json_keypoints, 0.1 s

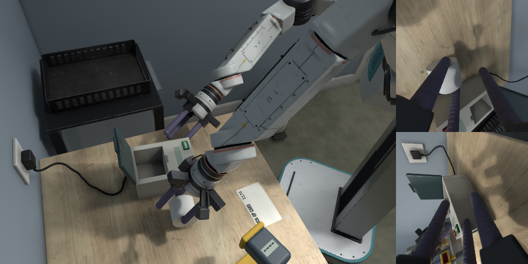R 599 462 954, 32 85 -41, 56 -52 -65, 50. L 492 660 961, 40 32 -86, 67 54 51, 67. Camera 312 997 1694, 24 -60 -76, -91 -42 5
{"right": {"points": [561.4, 359.4, 1003.4, 579.9, 480.1, 976.7, 618.9, 443.7, 931.2]}, "left": {"points": [444.2, 621.9, 1065.0, 520.9, 683.5, 983.6, 462.4, 636.1, 939.4]}}

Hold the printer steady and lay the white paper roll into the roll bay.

{"right": {"points": [560.7, 359.7, 999.7, 579.6, 479.7, 970.7, 618.0, 443.2, 926.6]}, "left": {"points": [446.9, 615.1, 1096.3, 521.7, 675.4, 1014.4, 469.7, 633.3, 973.5]}}
